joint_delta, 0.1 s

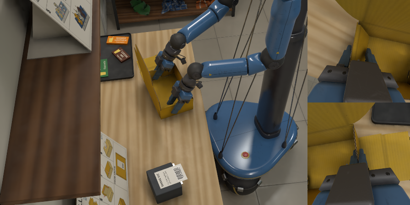R joints -20 -3 84 -12 -48 22, 513 -91 26, 57 4 -82, 7 -100 -1, 6. L joints -17 -6 91 -13 -57 25, 494 132 42, 52 3 -86, 7 -100 0, 45. Torso joints 845. Base. Camera 789 1290 1580, -11 -61 -78, -96 28 -8

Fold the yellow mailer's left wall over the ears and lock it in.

R504498503517494483495 L499490484453543514460 B500500500
